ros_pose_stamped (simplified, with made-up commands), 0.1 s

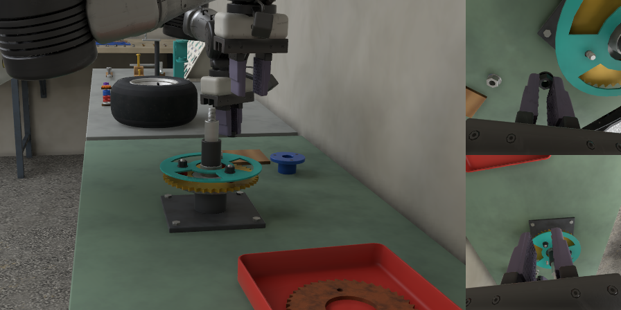R 504 -335 271, 0 0 -100, -97 -23 0, 23. L 494 -27 137, 4 -5 -100, -79 -61 0, 14. Base. Camera 419 -1238 418, 7 96 -27, 100 -6 3
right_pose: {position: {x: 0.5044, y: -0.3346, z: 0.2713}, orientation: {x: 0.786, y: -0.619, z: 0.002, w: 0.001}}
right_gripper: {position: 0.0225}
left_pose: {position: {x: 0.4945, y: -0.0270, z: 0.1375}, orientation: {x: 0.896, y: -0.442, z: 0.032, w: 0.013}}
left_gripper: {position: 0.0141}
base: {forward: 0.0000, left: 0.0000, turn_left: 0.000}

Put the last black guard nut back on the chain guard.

right_pose: {position: {x: 0.5041, y: -0.3344, z: 0.2713}, orientation: {x: 0.786, y: -0.619, z: 0.002, w: 0.001}}
left_pose: {position: {x: 0.4779, y: -0.0637, z: 0.1615}, orientation: {x: 0.896, y: -0.442, z: 0.031, w: 0.014}}
left_gripper: {position: 0.0077}
base: {forward: 0.0000, left: 0.0002, turn_left: 0.000}
